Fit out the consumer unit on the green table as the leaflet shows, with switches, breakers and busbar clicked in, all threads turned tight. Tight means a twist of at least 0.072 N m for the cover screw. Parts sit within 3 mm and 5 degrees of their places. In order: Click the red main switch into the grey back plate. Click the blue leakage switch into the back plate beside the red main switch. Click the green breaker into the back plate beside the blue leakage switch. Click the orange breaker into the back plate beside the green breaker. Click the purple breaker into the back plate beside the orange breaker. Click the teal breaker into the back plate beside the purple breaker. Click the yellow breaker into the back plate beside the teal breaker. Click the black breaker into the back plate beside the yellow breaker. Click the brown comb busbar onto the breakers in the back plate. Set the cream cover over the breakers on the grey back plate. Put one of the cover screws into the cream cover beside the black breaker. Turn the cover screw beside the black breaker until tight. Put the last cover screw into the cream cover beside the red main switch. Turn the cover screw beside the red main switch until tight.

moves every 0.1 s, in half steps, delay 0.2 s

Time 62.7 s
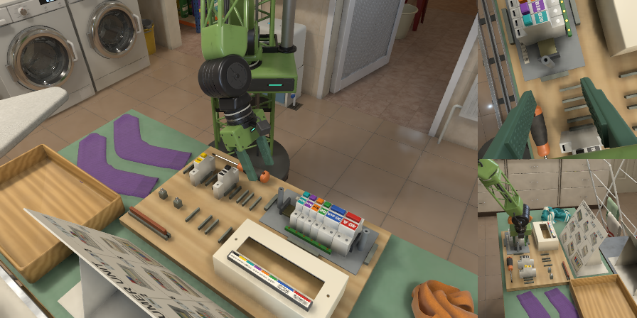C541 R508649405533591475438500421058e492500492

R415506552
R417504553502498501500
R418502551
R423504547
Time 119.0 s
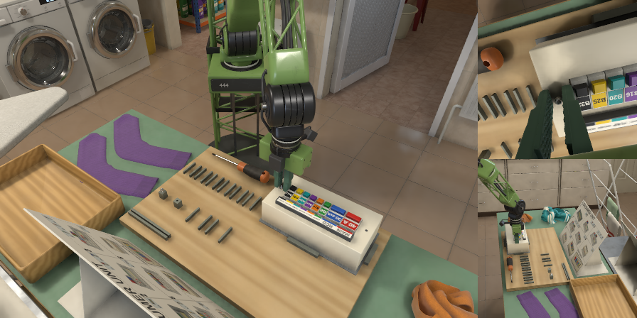C541 R522660400500600499579499439014e513511478

R497500501500466500500
R497500501500438500500
R497500501500426500500
R497500501500422500500
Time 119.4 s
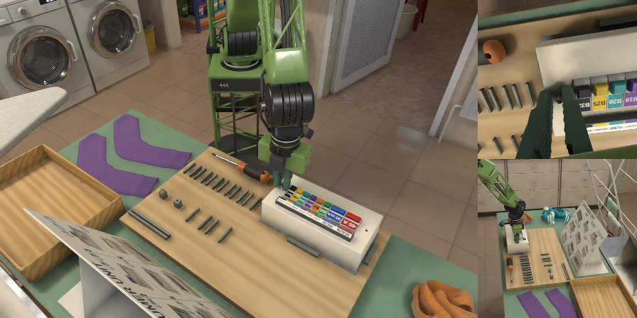C541 R522660400500600500592500460014e513511478

R497500501500422500500
R497500501500422500500
R497500501500424500500
R497500498500424500500
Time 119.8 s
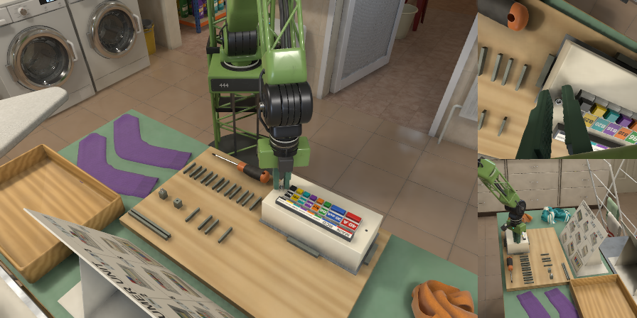C541 R521660401501600500598499519014e512511478

R497500498500422500500
R497500498500422500500
R499500497500422500500
R499500497500420500500
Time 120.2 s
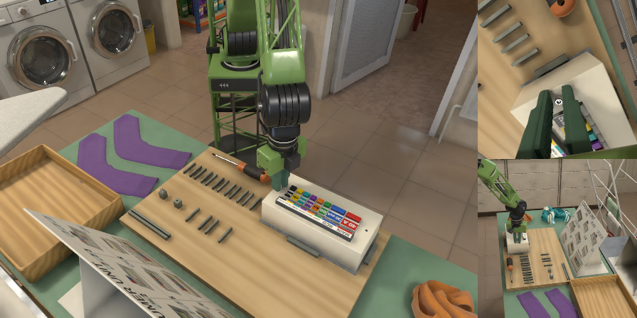C541 R521660400501600500576499566014e512512478

R499500497499420502500
R499500497499420502500
R499500497500418500500
R499500497500418500500
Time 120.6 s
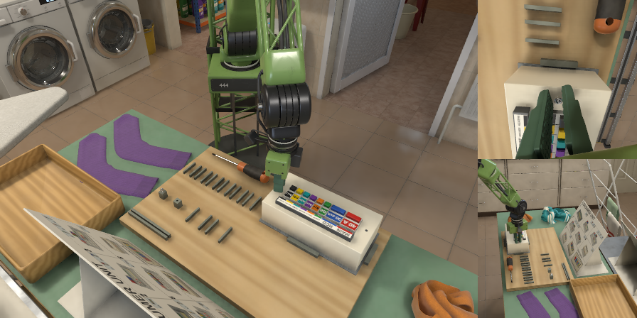C541 R520660400500600500524500597014e512512478

R499500497500420500500
R502500497500420500500
R502502497500420500500
R502502497500418500500
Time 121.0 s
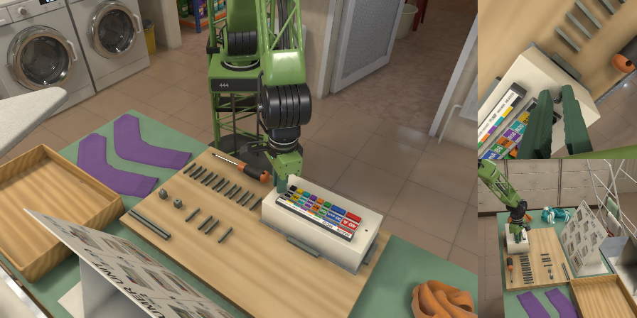C541 R520660399500600500462500593014e512512478

R502502497500438500500
R501500498500472500500
hold
hold
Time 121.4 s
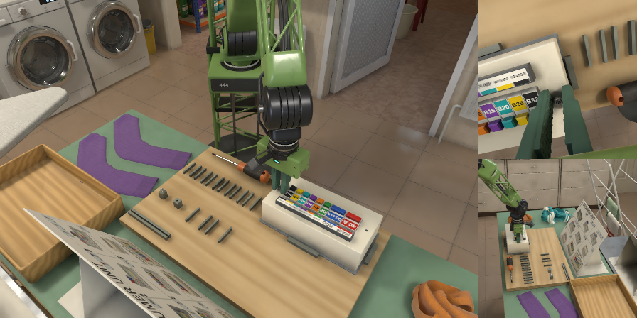C541 R521660398500600500421500561014e512513477

R500502500500500500486
R500502500500506500500
R500500500500536500500
R499500502500566500500
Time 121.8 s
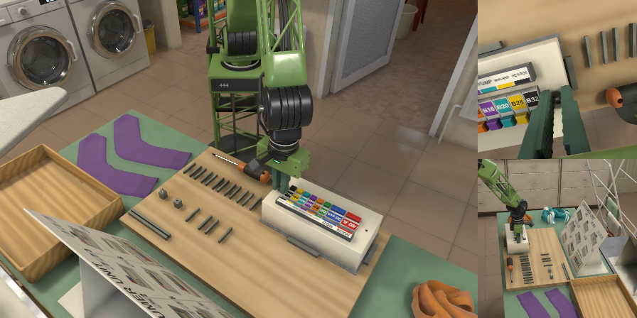C541 R521660398500600500421500562009e512513477

R499500502500578500500
R499500502500580500500
R501500503500582500500
R501500503500582500500
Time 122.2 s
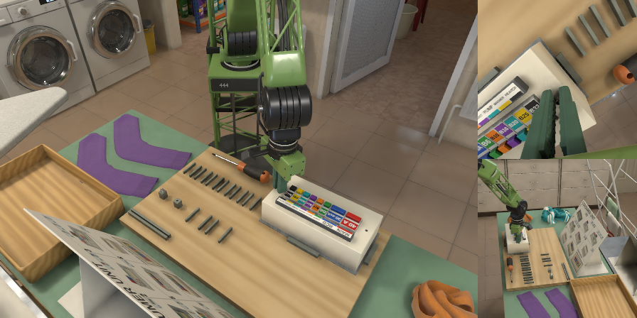C541 R520660399500600500460500592008e512513477

R501500503500580500500
R501500503500580500500
R502500504500582500500
R502500504500582500500
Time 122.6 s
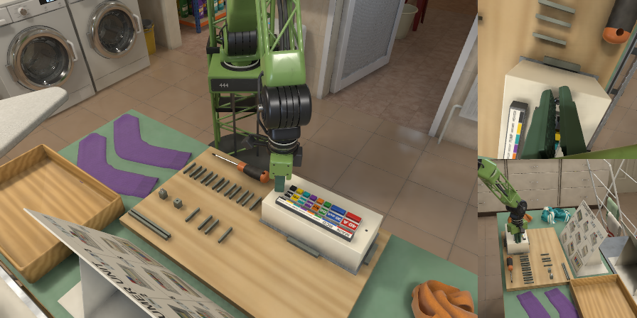C541 R520660400500600500529500596008e512512477

R503500502500580500500
R503500502500578500500
R503500502501576498500
R503500502501576498500
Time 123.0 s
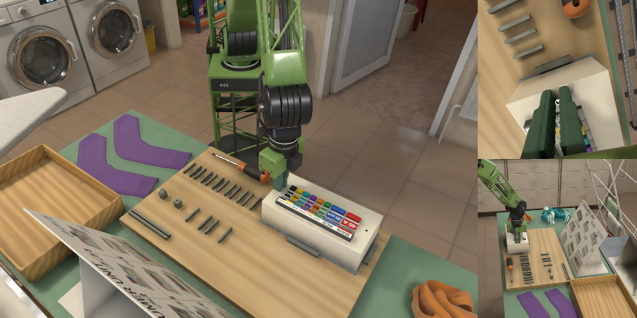C541 R521660400500600500575500567008e512512478

R504500500500578500500
R504500500500578500500
R504500500498576499500
R504500500498576499500
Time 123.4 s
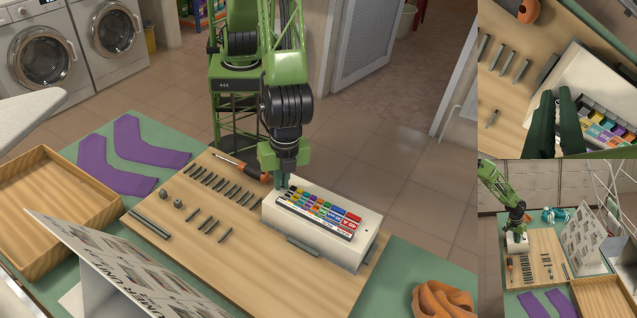C541 R521661400500600500600500506008e513512478

R504498500500578500500
R503498499501578498500
R502496501501558498510
R500496500500526500506
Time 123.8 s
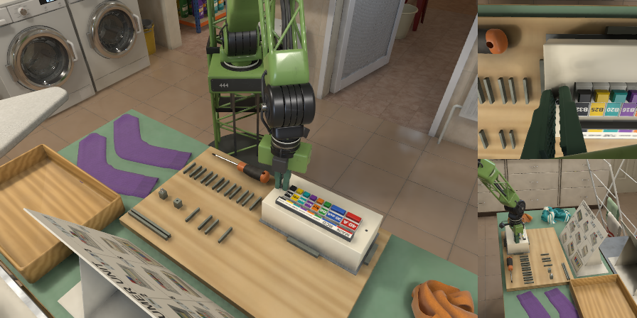C541 R522661400500600500586500448008e513512478

hold
R500500500
R500502500500482500500
R499500502500452500500
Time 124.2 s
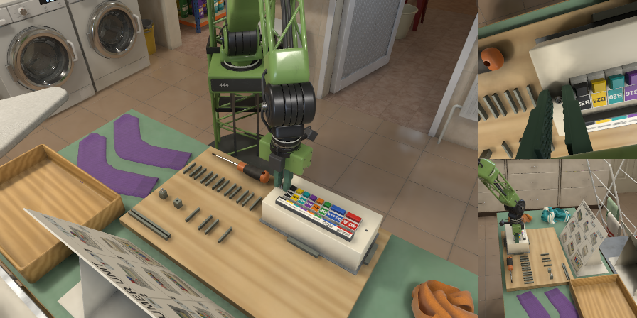C541 R522660400500600500579500439014e513512478

R496500502500430500500
R496500502500422500500
R497500501500422500500
R497500498500424500500
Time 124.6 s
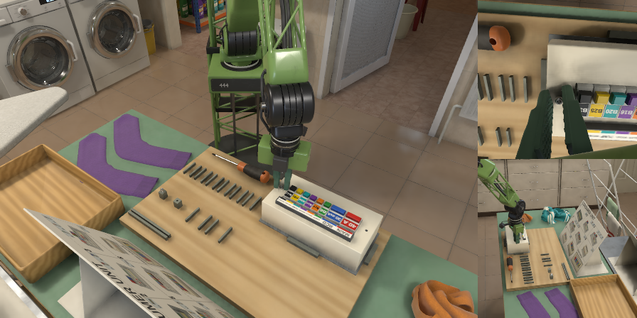C541 R522660401500600500598500482014e513511478

R497500498500424500500
R498500499500422500500
R498500499500422500500
R497500498500422500500
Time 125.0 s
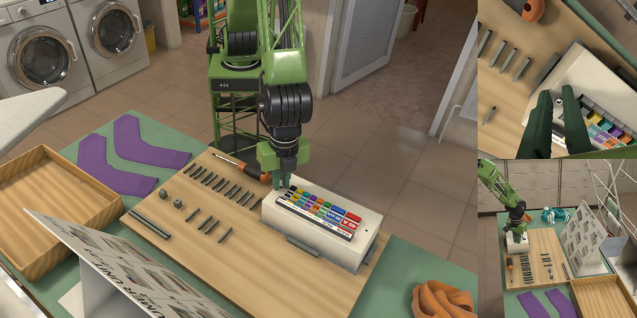C541 R521660400500600500592500540014e512512478

R497500498500422500500
R498500499500422500500
R499500497500420500500
R498500496500420500500
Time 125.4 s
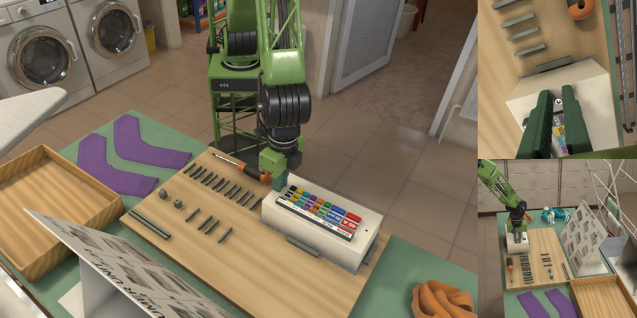C541 R520660400500600500552500585014e512512478

R499500497500420500500
R499500497500418500500
R500500496500418500500
R500500496500420500500
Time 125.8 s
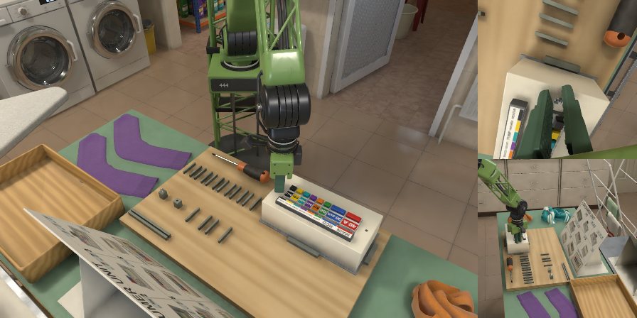C541 R520660399500600500492500600014e512512477

R502500497500420500500
R504502498499418502500
R503502499499424502500
R501500498500454500500
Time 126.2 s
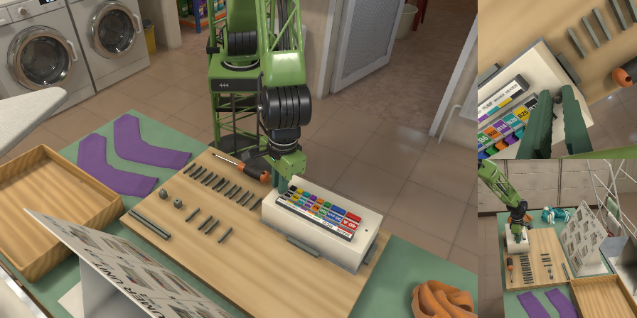C541 R520660399500600500442500581014e512512477

hold
hold
hold
R500502500500500500486
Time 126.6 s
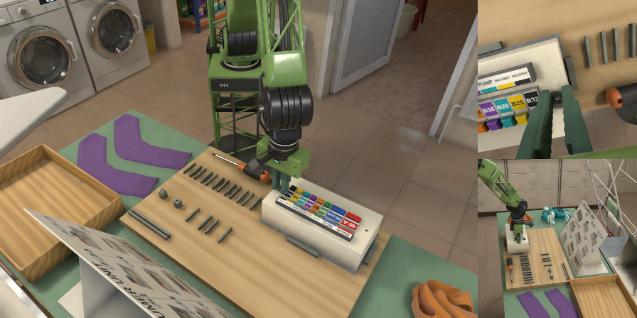C541 R521660398500600500421500561014e512513477

R500502500500506500500
R500502500500534500500
R499500502500566500500
R499500502500580500500
R501500503500582500500
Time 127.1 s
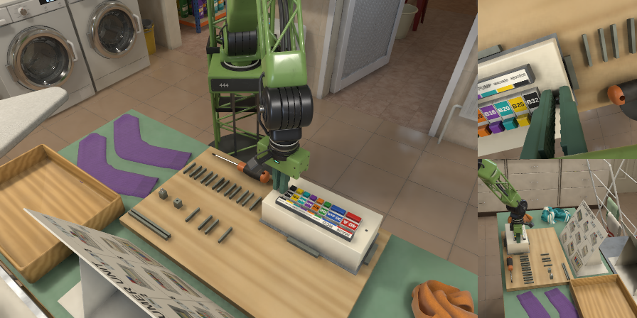C541 R521660398500600500434500575008e512513477

R501500503500580500500
R501500503500580500500
R501500503500582500500
R502500504500582500500
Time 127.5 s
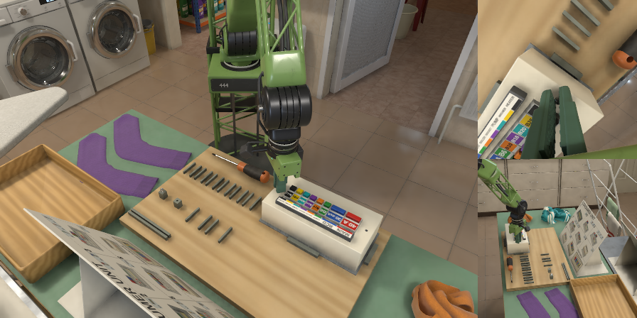C541 R520660399500600500483500598008e512512477

R502500504500580500500
R503500502500580500500
R503500502500580500500
R503500502500578500500
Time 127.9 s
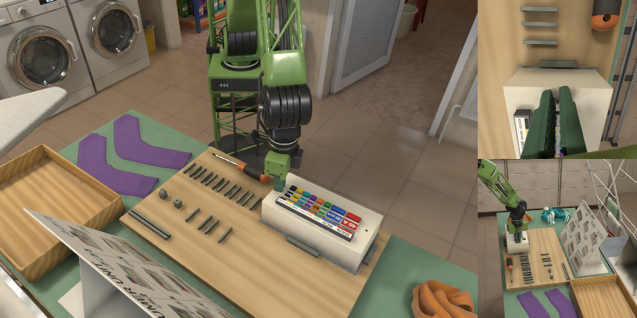C541 R520660400500600500544500590008e512512477

R503500502498576499500
R504500500498576499500
R504500500501578498500
R504500500501578498500
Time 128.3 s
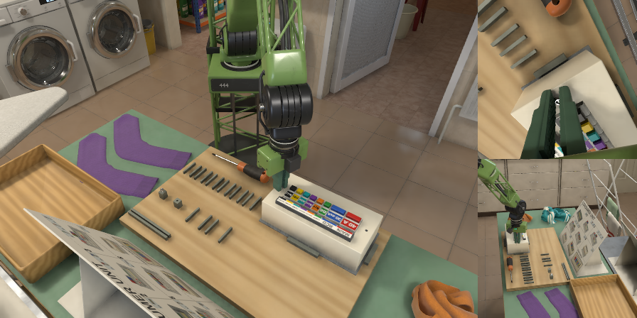C541 R521661400500600500591500542008e512512478

R504500500500576500500
R505500499500576500500
R504498500498578499500
R503498499498578499500
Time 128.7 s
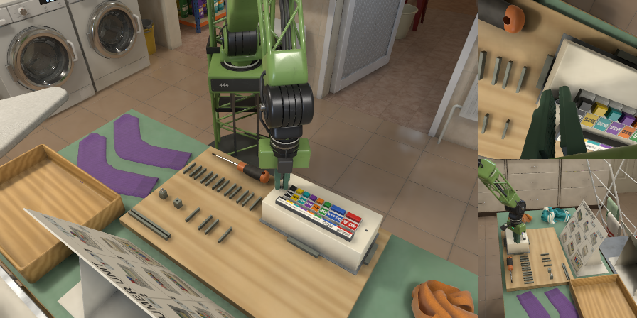C541 R522661400500600500599500484008e513512478

R502498501500560500510
R502498501500528500506
R500498500
hold
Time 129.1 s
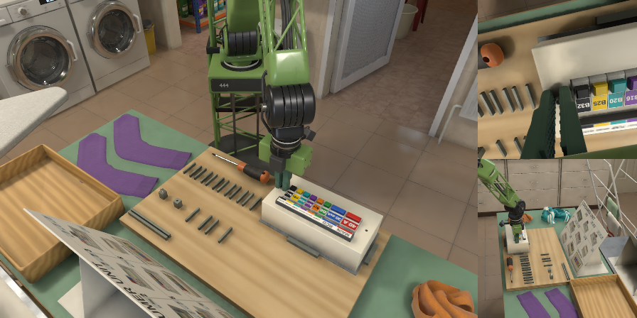C541 R522660400500600500579500439014e513512478

R498500499500482500500
R499500502500450500500
R497500501500428500500
R497500501500422500500
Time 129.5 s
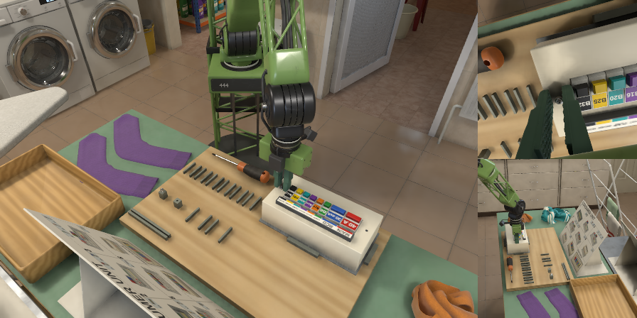C541 R522660400500600500582500443014e513512478

R497500501500422500500
R497500501500424500500
R496500500500424500500
R497500498500422500500
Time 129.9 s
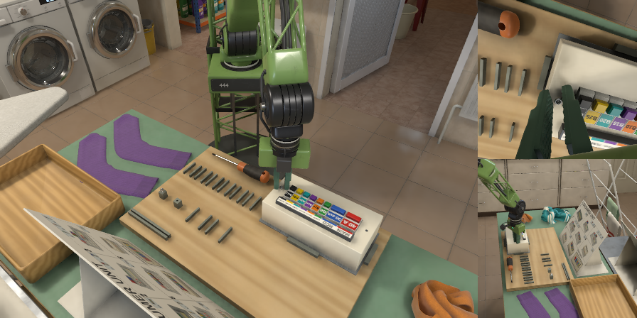C541 R522660401500600500600500504014e513512478

R497500498500422500500
R498500499500424500500
R498500499500424500500
R497500498500420500500
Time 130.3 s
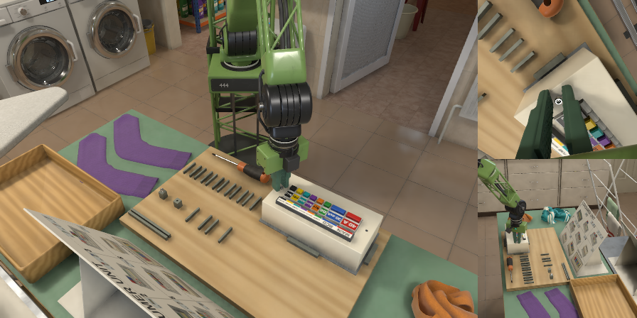C541 R521660400500600500584500554014e512512478

R498500496500420500500
R499500497500420500500
R499500497500418500500
R499500497500418500500
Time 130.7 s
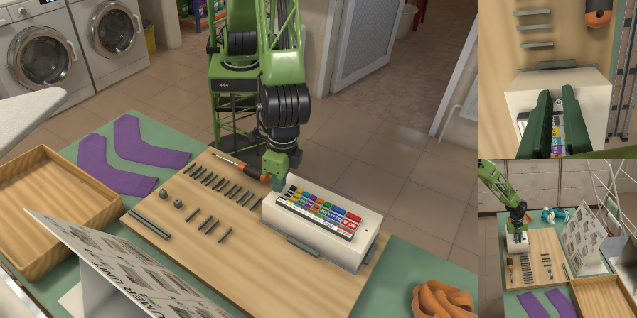C541 R520660400500600500539500592014e512512478

R500500496500420500500
R502500497500420500500
R502500497500418500500
R502500497499418502500
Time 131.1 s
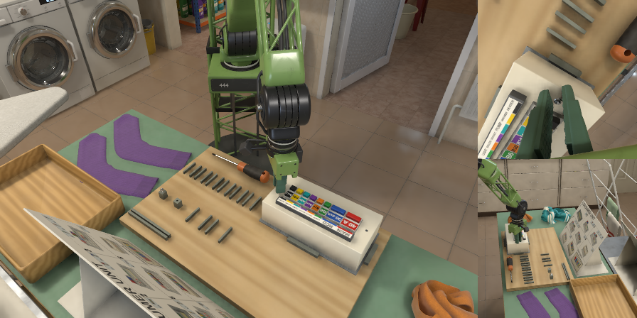C541 R520660399500600500470500595014e512512477

R502500497499426502500
R503500499500454500500
R500500500
hold
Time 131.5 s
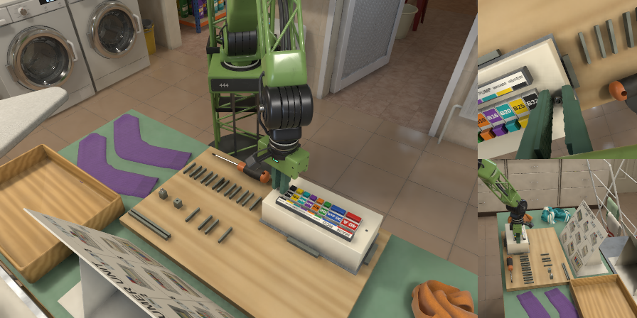C541 R521660398500600500423500564014e512513477

hold
R500502500500500500486
R501502498500506500500
R500502500500536500500
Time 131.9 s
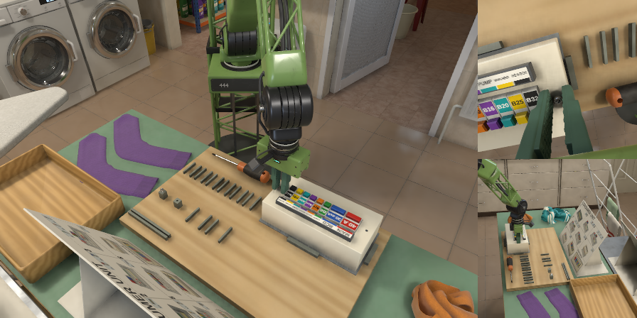C541 R521660398500600500421500561010e512513477

R499502502500566500500
R499502502500578500500
R499500502500580500500
R501500503500582500500
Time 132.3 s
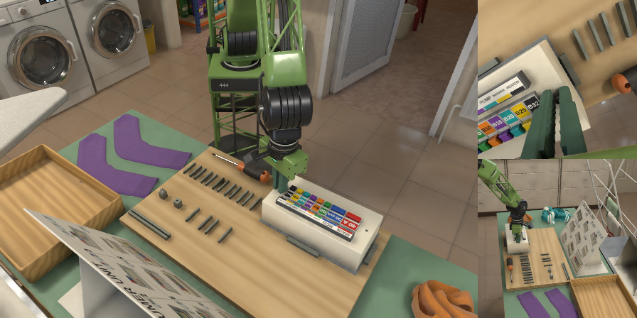C541 R520660399500600500446500584008e512513477

R501500503500582500500
R501500503500580500500
R501500503500580500500
R502500504500582500500
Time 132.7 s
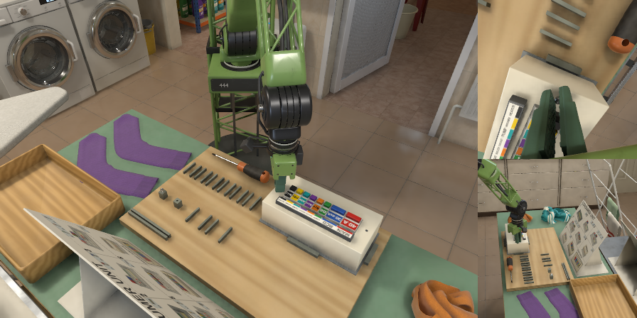C541 R520660399500600500514500599008e512512477

R502500504500582500500
R503500502500580500500
R503500502500578500500
R503500502500576500500
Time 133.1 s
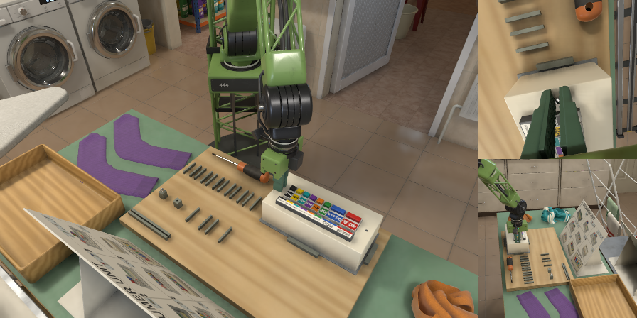C541 R521660400500600500564500577008e512512478

R503500502498576499500
R504500500498578499500
R504500500501578498500
R504500500501576498500
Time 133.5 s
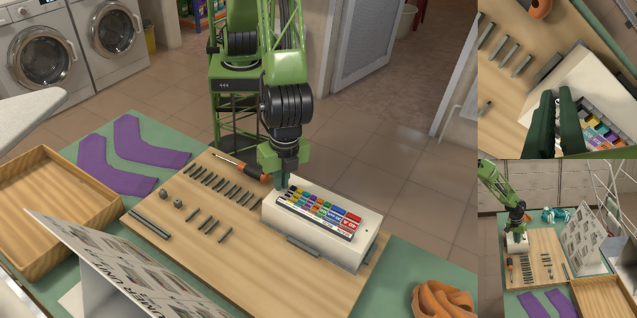C541 R521660400500600500598500521008e513512478

R504500500500576500500
R504500500500578500500
R503498499498578499500
R502498501498558499510
